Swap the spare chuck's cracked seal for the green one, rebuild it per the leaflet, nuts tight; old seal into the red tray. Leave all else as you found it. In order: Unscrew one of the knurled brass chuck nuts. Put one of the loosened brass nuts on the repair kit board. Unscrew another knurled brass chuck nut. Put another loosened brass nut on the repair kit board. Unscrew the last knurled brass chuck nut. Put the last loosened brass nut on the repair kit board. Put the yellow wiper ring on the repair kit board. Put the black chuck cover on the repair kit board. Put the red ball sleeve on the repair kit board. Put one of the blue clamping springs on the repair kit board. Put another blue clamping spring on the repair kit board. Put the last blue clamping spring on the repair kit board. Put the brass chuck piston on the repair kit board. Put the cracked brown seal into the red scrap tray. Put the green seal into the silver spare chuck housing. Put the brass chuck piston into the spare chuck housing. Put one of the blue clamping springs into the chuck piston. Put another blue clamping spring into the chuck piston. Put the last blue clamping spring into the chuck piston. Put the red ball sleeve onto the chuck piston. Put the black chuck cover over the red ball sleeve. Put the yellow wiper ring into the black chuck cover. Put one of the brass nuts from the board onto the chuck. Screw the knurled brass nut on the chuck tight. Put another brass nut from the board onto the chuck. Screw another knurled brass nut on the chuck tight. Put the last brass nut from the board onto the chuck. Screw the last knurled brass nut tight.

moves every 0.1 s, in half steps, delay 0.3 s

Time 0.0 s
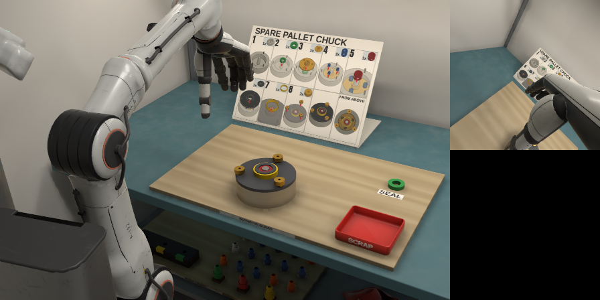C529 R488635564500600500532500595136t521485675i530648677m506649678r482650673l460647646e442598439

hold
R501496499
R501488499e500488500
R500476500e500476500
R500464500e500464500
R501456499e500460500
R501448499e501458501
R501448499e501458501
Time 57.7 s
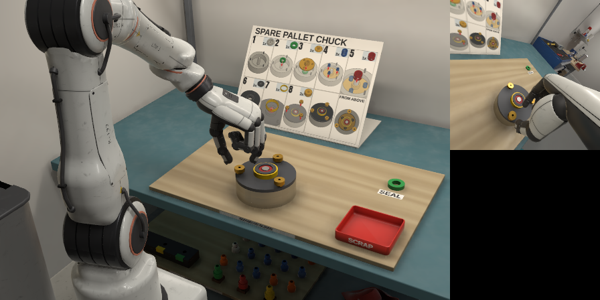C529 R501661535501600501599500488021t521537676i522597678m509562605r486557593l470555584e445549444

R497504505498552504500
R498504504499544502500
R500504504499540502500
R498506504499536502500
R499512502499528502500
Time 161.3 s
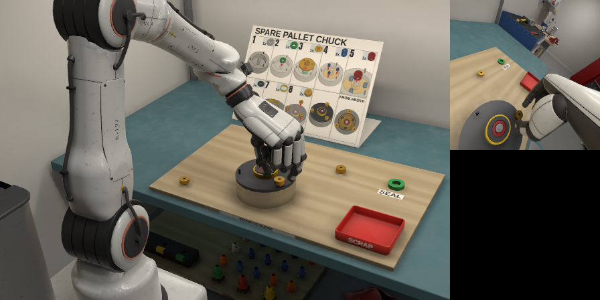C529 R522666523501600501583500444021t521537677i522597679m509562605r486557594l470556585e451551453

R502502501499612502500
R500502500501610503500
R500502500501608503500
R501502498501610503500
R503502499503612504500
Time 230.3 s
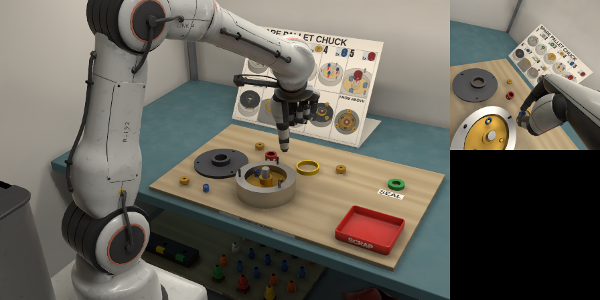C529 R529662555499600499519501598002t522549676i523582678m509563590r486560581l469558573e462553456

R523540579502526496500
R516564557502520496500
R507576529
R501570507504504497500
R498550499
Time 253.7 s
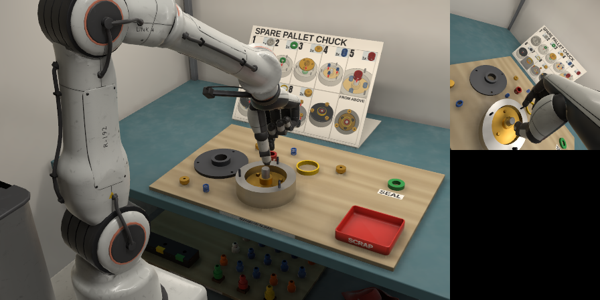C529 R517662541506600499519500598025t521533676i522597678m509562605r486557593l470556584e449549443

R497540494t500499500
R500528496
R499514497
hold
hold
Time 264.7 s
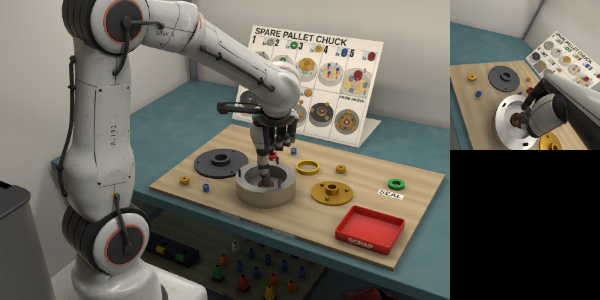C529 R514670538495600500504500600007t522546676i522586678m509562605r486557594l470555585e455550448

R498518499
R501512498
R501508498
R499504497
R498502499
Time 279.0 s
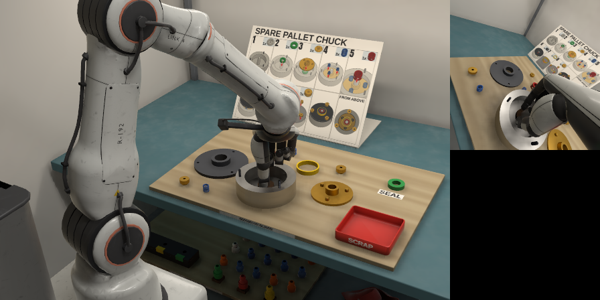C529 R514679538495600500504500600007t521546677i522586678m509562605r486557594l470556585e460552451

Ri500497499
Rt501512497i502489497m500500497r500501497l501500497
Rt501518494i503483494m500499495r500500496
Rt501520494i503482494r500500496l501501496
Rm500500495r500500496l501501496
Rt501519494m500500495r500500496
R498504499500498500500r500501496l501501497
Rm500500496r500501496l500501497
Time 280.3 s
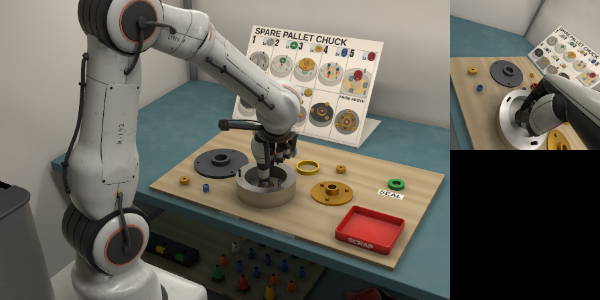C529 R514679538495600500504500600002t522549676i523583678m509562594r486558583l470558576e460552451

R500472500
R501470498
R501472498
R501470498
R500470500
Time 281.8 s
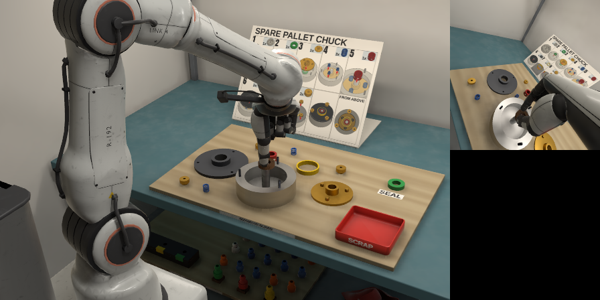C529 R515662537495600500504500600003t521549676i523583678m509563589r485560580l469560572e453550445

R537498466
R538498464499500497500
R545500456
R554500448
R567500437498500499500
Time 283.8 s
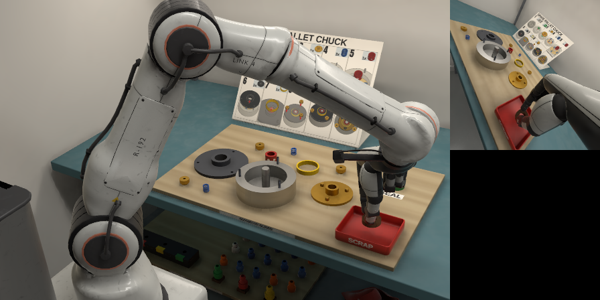C529 R567673491499600500504500600003t521549676i523583678m509563589r485560580l469560572e483558443

R498504499501502498500
R498512499
R497522501
R498526499
R498524499
R498516499
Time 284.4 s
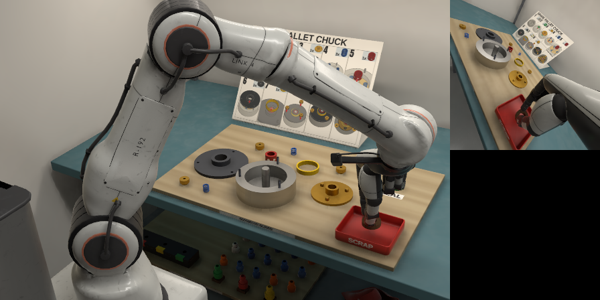C529 R567675491500600500505500600003t521549676i523583678m509563589r485560580l469560572e483559443

R498512499
R498508499m500501500r500501500
Rt502510496i502491496m500500503r500500502l501499502
Rt501495499i500506499m499499510r500499505l501498505
Rt501485500i499516500m499499509r500497511l502495508
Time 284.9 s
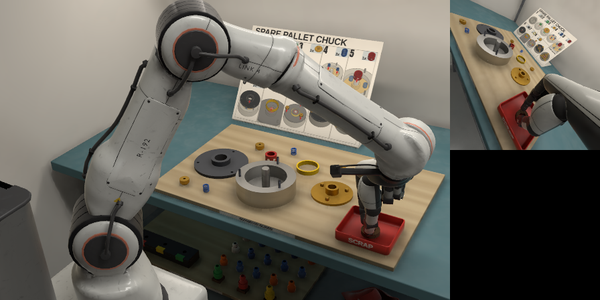C529 R567680491500600500505500600003t521549676i523583678m509563589r485560580l469560572e486560444

Rt500483501i498517501m499499512r500498507l501497509
hold
Rt500496501i499503501r500500503l500501504
Rl500500502
Ri500499500r500500503
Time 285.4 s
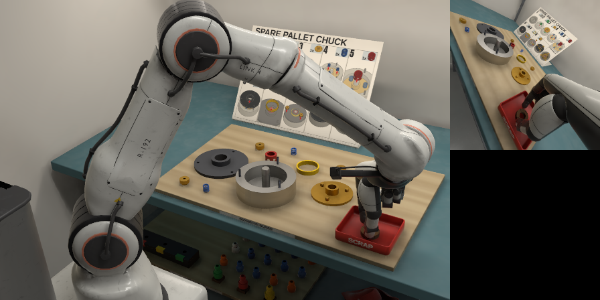C529 R567681491500600500505500600021t522537676i522597678m509562600r486558589l470555581e486560444

Rm500501501r500500502
hold
hold
R497488501
R499476502t500504500i500497500
R506468510t500509500i500491500
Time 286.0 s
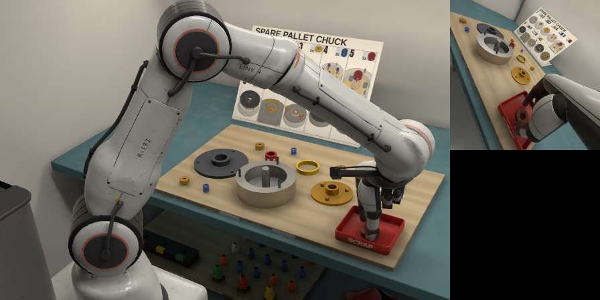C529 R567681491500600500505500600027t521533677i522600678m509562605r486558593l469555585e486560444

R512466523498502499500t500512500i500488500
R521474537500504500500t500503499i500497499
R526486544500504500500t500508498i500493498m500500497r500500498l501501498
R530496549500504500500t500502500i500497500m501500500r500500501l501500500
R531498551500506500500t500504499i500495499m500500499r500499500l501500499
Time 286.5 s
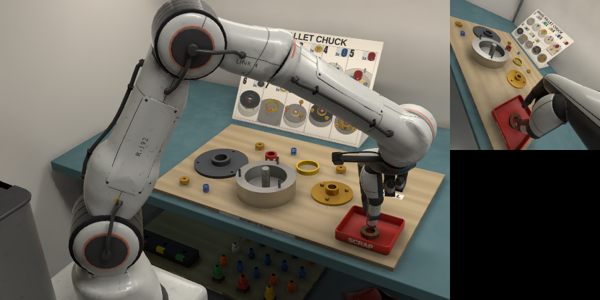C529 R569674494500600500506500600012t522543677i522591678m509562606r486558593l469555585e484559444

R537498561501506498500t501507498i501492498m500500496r500500497l500501497
R543498572501508498500t500499500i500501500m499500501r500500501l500500501
R546498578501508498500t500502500i500498500m500500501r500501500l500500501
R547498576502508496500t500506499i500495499m500500497r500501497l500500498
R541498566502508496500t500498501i499503501m500500501r500500501l500500501
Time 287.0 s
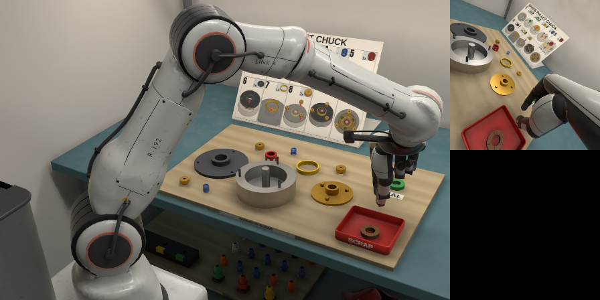C529 R578673510499600499510501599002t522549675i523583676m509562602r486557591l470556582e490564450

R534498558502506496500t500502500i500499500m500499500r500499500l501500500
R529500550502504496500t499494502i499506502m500500503r500500503l500500502
R528504545502506496500m500500502r500500502l500500501
R525514541
R520522534504504497500
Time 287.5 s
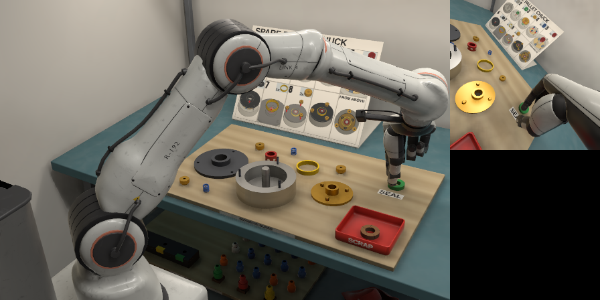C529 R590674528499600499517501599002t522550676i523584677m509561604r486557592l470556584e499572459

R513526518t500499500
R503522504
R498512499
R498502499
hold
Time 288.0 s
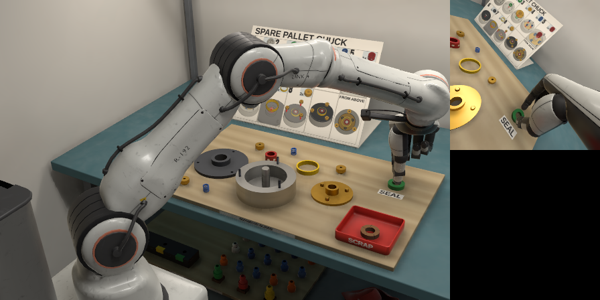C529 R595679537499600500520500598007t521546677i522588678m509562606r486557594l469556585e505579464

hold
R498500499
R499502502
R499504502
R499504502
R498506499
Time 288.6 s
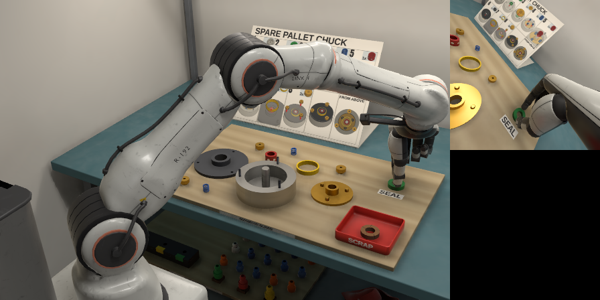C529 R595680537500600500520500598008t521545677i522588678m509562606r486557594l469556585e505580464

R498504499
R498502499
R498498499
hold
hold
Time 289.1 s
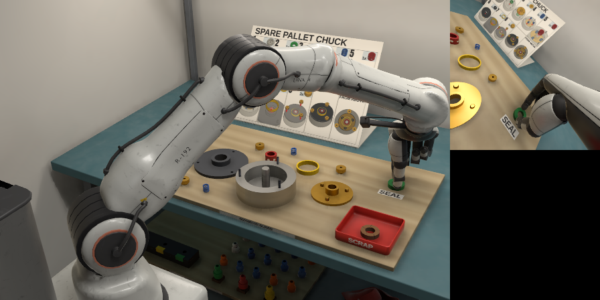C529 R595682537500600500520500598008t521546677i522588678m509562606r486557594l469556585e505581464

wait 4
Rt500503500i500497500
Rt500505500i500495500
Rt500505500i500495500
R498498499t500503499i500497499r500500499
Rt500506498i501494498m500500497r500500497l501500498
Rt501509497i502490497m500499495r500500496l501501496
Rt501510497r500500496
Rm500500495r500500496l501501496
Rm500500495r500500496l501501497
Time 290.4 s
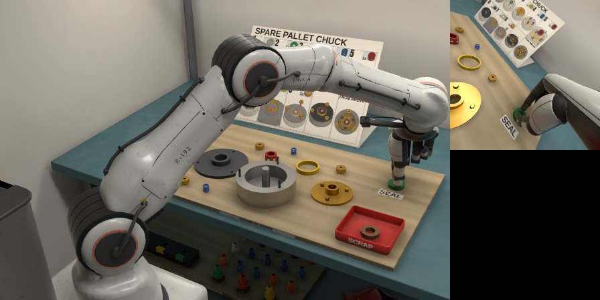C529 R595682537500600500520500598002t521549676i522584678m509562605r486557593l470556584e505581464

Rr500500496l501501497
Rm500500496r500501496l500501497
Rm500500496r500501496l500500497
Rm500500496r499501496l500501497
Rm500500496r499501496l500501497
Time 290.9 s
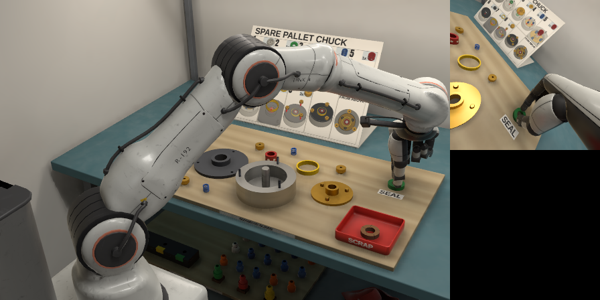C529 R595682537500600501520500598001t521549676i523583678m509561597r486557587l470557578e505581464

hold
R498496499m500501497r500502498l500501498
R498486499
R498472499m500502498r500502499
R496450500
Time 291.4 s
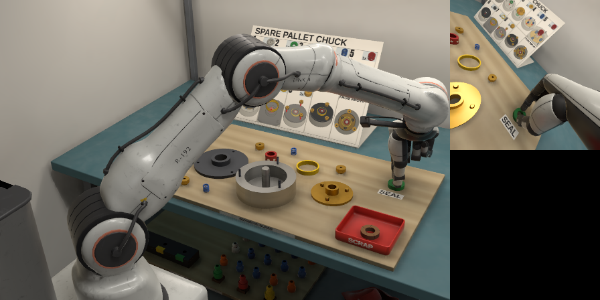C529 R595682537500600501520500598002t521549676i523583678m509562591r486559581l469559573e505580464

R491430500
R470418504498498499500
R444422510
R416444515500496500500
R397472516499494502500
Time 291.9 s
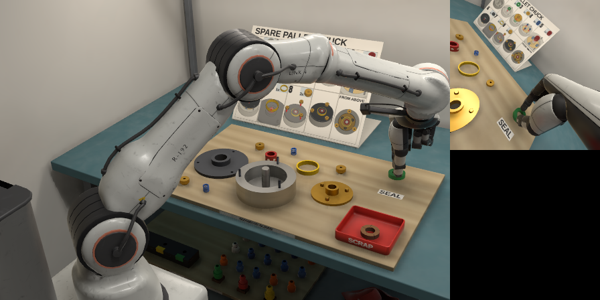C529 R595672537500600501520499598003t521550676i523583678m509564589r486560580l469560572e503577463

R389492519499492502500
R386496519499494502500
R385498519499494502500
R389498519499494502500
R390500517499494502500
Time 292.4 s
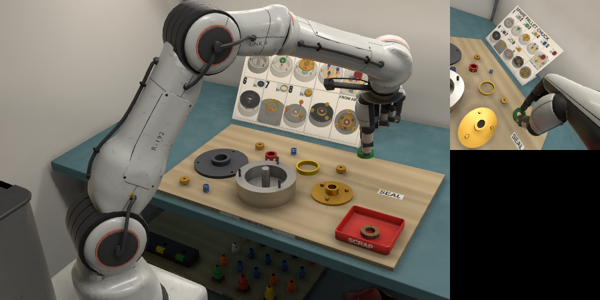C529 R573660541501600500516499599003t521550676i523583678m509564589r486561580l469560572e486563460

R387500518499492502500
R387498518501492503500
R395498517501494503500
R407498515
R420500513499496502500
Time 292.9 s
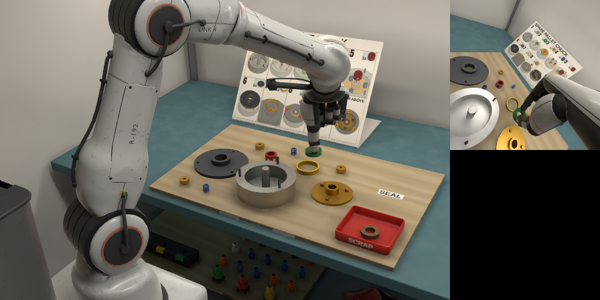C529 R542660546501600500511500599003t521550676i523583678m509564589r486561580l469560572e467554455

R432500511501494503500
R438502509
R445510508501498503500
R450520507499498502500
R470526504
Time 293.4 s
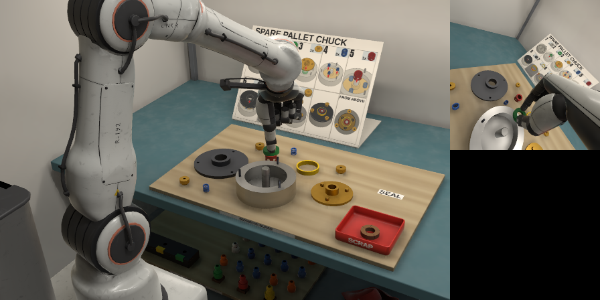C529 R518660550501600500506500600003t521550676i523583678m509564589r486561580l469560572e456551450

R488524500
R501514498
hold
hold
hold
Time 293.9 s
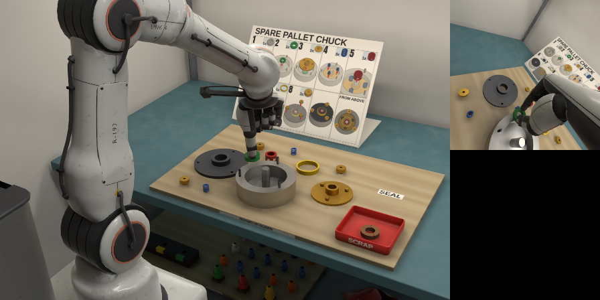C529 R508666552500600499505501600003t521550676i523583678m509564589r486561580l469560572e454550450

R501504498
R501510498
R501514498
R503514499
R500510500
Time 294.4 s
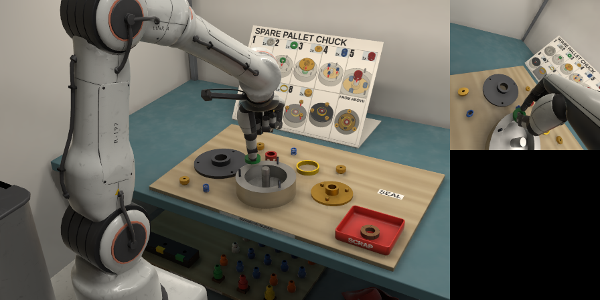C529 R508667552500600500505500600003t521550676i523583678m509564589r486561580l469560572e454551450

R500506500
R499502497501498498500t500504499i500496498m500500503r500499502l501499502
R499498497t500492500i499508499m500498510r500498505l501498505
Rt500485500i498515500m499500510r500497511l502496509
Rt500484501i499516501m499499512r500498507l501497509
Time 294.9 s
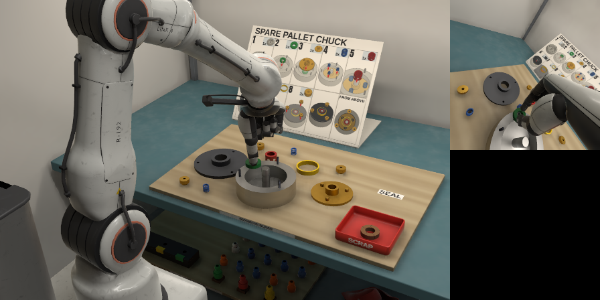C529 R509670552500600500505500600003t521549676i523583678m509564589r486560580l469560572e456551452

Rt500490500
Rm500499505r500500503
Rt500499500l500500502
Ri499500500m500500501r500500503
Rr500500502
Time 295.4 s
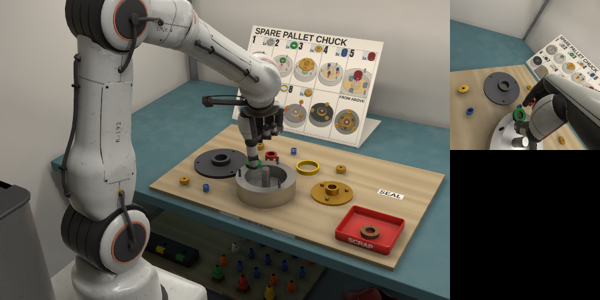C529 R509670552501600500504500600026t521534677i522599678m509562604r486557589l470555583e455551452

hold
R501502498
R501506498
R501510498
R501510498
R499510497
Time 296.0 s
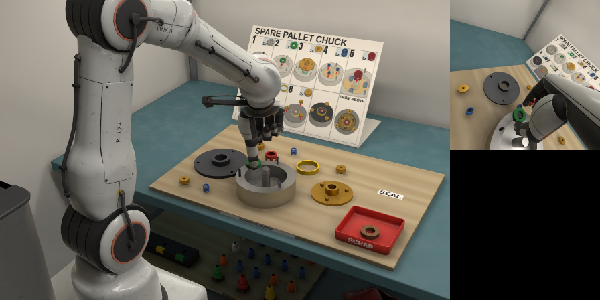C529 R509670552501600500504500600026t521533677i521600678m509562605r486557593l470555585e456551452

R499508497
hold
hold
hold
Rt500506500i500493500
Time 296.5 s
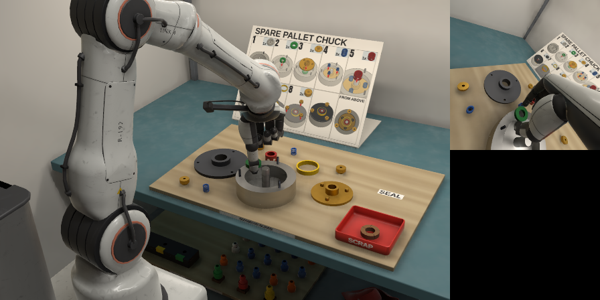C529 R509673552501600500504500600026t521533677i521600678m509562605r486557593l470555585e457551453

Rt500511500
Rt500505500i500493500
Rt500500499i500497500
Rt500502499i500494498m500500499l500500499
Rt501507499i501492498m500500495r500500496l501500496
Rt501507499
Ri501495499m500500495r500500496l501501496
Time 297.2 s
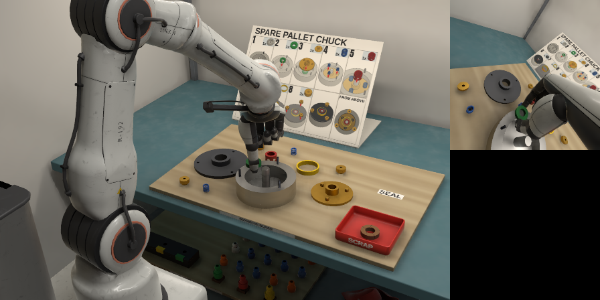C529 R509673552501600500504500600018t521538677i521595679m509562605r486557593l470555585e457551453

Rm500500496r500500496l501501496
Rm500500496r500500496
Rm500500496r499501496l500501497
Rm500500496r499501496l500501497
Rm500500496
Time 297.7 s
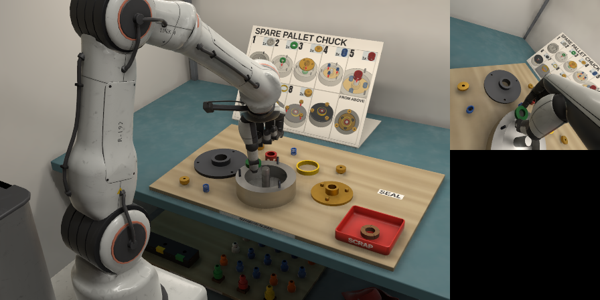C529 R509673552501600500504500600017t521539677i522593678m509562599r486557588l470556579e457551453

Rm500501497r500502498l500501498
hold
hold
R498490499m500500499r499501499
R499478497
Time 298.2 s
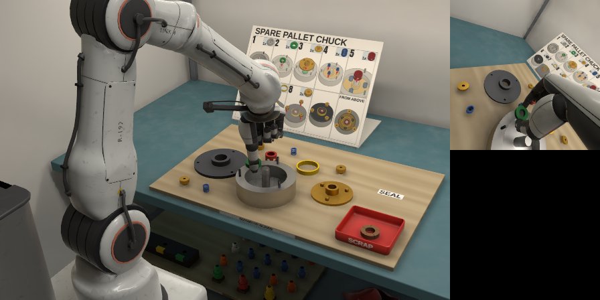C529 R509673552501600500504500600017t521539677i522593678m509563592r486559583l469558575e457551453

R501462498
R502452496
R507456483
R517468466
R521486457
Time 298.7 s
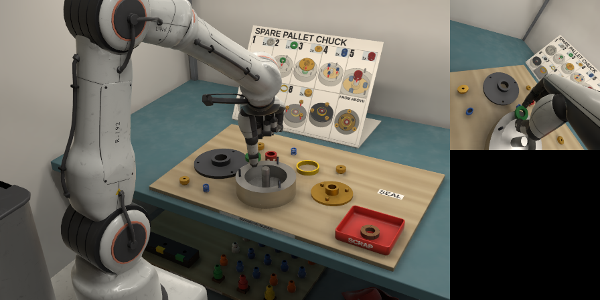C529 R509668552501600500504500600017t521539677i522593678m509563591r485560582l469558574e455551451

R523498454499500502500
R523508454
R521514457
R511520472
R503520490
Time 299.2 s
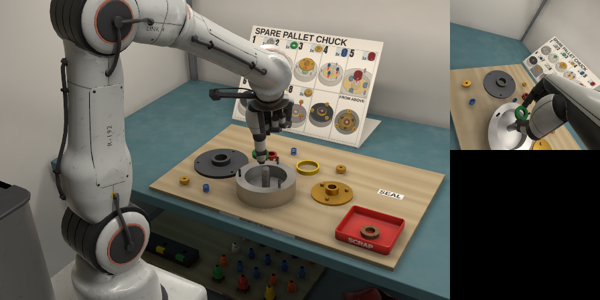C529 R514662542500600501504499600017t521539677i522593678m509563591r485560582l469558574e452550446

hold
R498502499
hold
hold
hold
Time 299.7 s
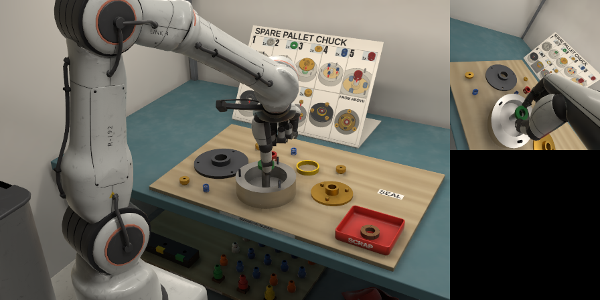C529 R516667537500600500504500600017t521539677i522593678m509563591r485560582l469558574e453550446

R501504498
R501508498
R500510500
R500510500
R499510497
R499510497
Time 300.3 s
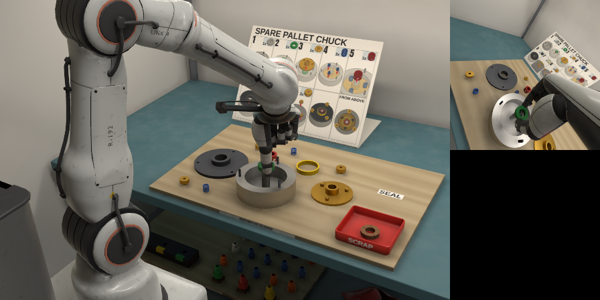C529 R516668537500600500504500600017t521539677i522593678m509563591r485560582l469558574e453550446

R499510497
R499510497
R501510498
R501512498
R501512498
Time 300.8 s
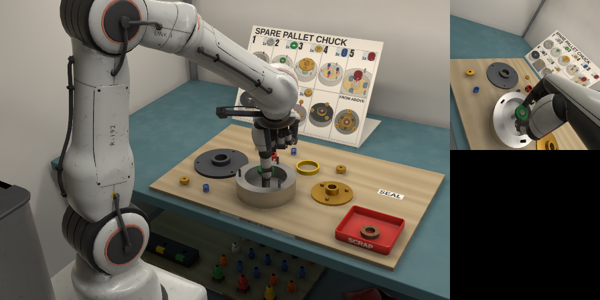C529 R516671537500600500504500600017t522540676i522594678m509563591r485560582l469558574e455550447

R499510497
R499510497
R501510498
R501510498
R499510497
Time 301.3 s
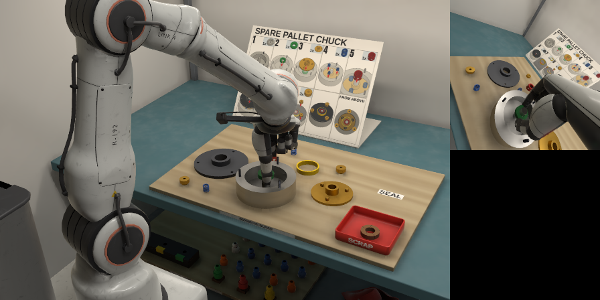C529 R516674537500600500504500600017t522540676i522594678m509563591r485560582l469558574e456551448

R499510497
R501510498
R501512498
R499512497
R498510499
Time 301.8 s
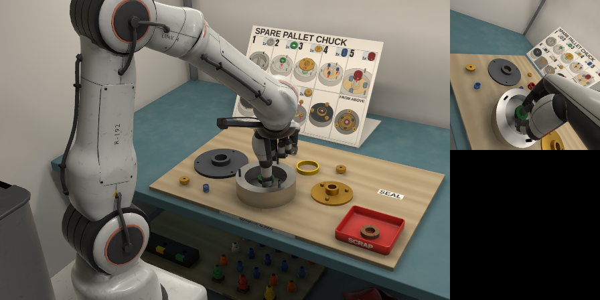C529 R516677537500600500504500600017t522540676i522594678m509563591r485560582l469558574e457551450

R499510497
R501510498
R501510498
R499498497
R499498497
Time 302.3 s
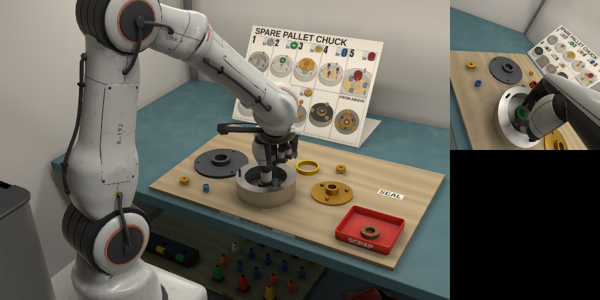C529 R516680537500600500504500600017t522540676i522594678m509563591r485560582l469558574e459551451

hold
hold
hold
hold
hold
Rt500502499i500497499
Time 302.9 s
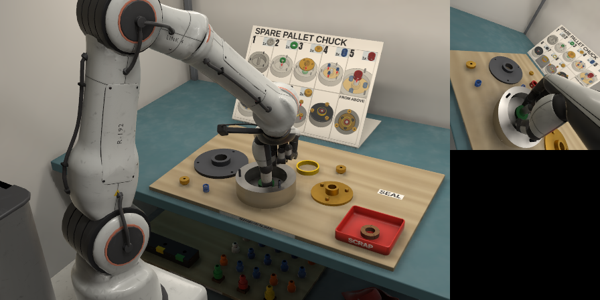C529 R516680537500600500504500600017t522540676i522594678m509563591r485560582l469558574e459552451

Rt500499500i500501500
Rt500499500
Rt500498500i500502500
Rt500498500i500502500
hold
Rt500498500
Rt500497500
hold
Rr501500500l499500500
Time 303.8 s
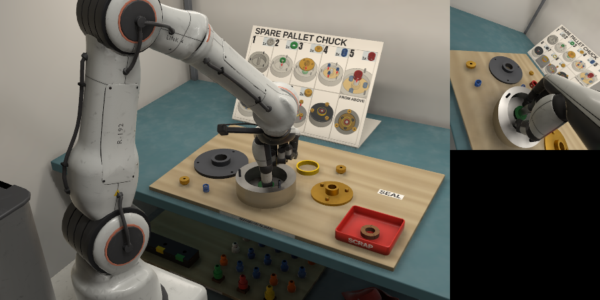C529 R516680537500600500504500600020t522538676i522597678m509563591r485560582l469558574e459552451

R499490497t500496501
R499478497i500501500
R500460500t500498501m500500502r500499502l501500502
R500442500i500501500m500499507r499498506l502498505
R504436497m500499510l501499504
R509436496m500499509r500499506l500501504
R528454495m499500507r500499506l500500504
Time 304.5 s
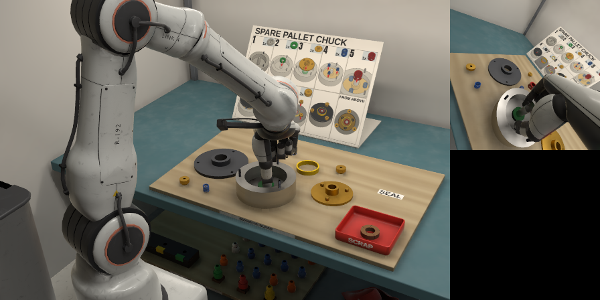C529 R516676537500600500504500600024t522535677i522597678m509563592r486559582l468558575e457551449

R547474494499498502500m499500503r500500503l500500502
R558492491499496502500m500501502r500500503l500500502
R561498488m500500502l501499502
R570498486500498500500r500500502l501499502
R580498487500496500500m500500501
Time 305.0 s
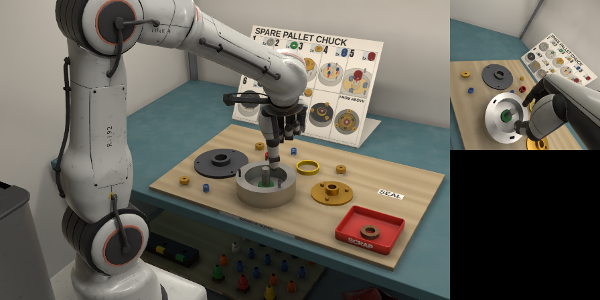C529 R522662537500600500504500600024t522535677i522599678m509561604r486557592l469557582e454550446

R591508484500496500500l501499501
R598522483500496500500
R579544484501496498500
R553562491
R523558495
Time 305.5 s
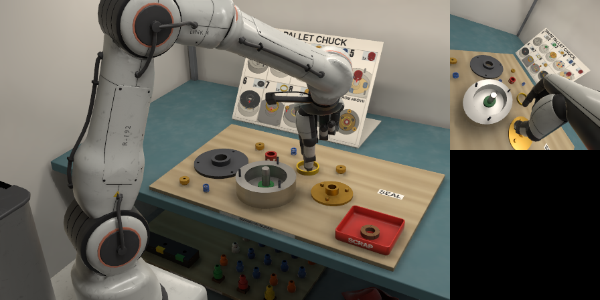C529 R543663534500600500500500600024t522535677i522599678m509561605r486557594l470556584e468554452

R508540498
R498518499
R496506500
hold
R498498499
